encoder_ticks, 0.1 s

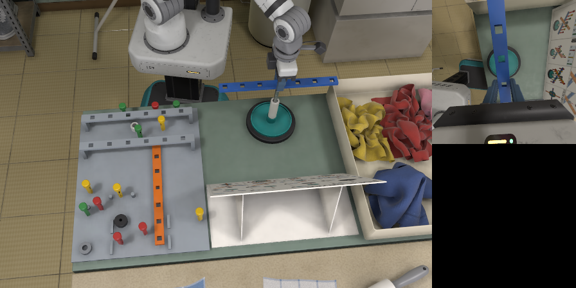R joints -53 16 99 0 65 -49, 359 399 214, 0 0 -100, 98 22 0, 26. Torso joints 470. Camera 1157 313 1208, -50 -6 -87, -13 99 1
1442,2235,3176,2047,2784,1487,26,470

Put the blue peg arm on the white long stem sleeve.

1441,2243,3187,2043,2768,1490,1,470
